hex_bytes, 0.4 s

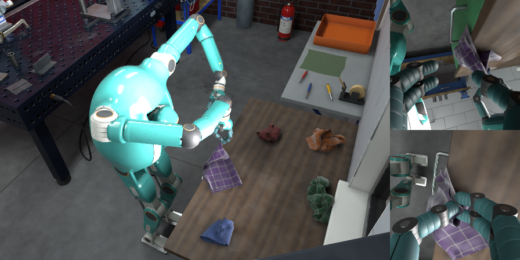R 84 1196 1144, 0 100 0, 98 0 -21, 0, tips 0 -4 141, 12 8 145, -12 7 145. L 54 1202 1315, -16 61 -78, 89 -25 -38, 43, tips 0 31 146, 12 -29 147, -12 -29 147. Base. Camera 2078, -3 70 71, 100 4 0

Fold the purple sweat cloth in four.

8189369277F27F681EFFF8008008008008008008008008007F47C37F47B681F827A93800800800800800800800800800800800800
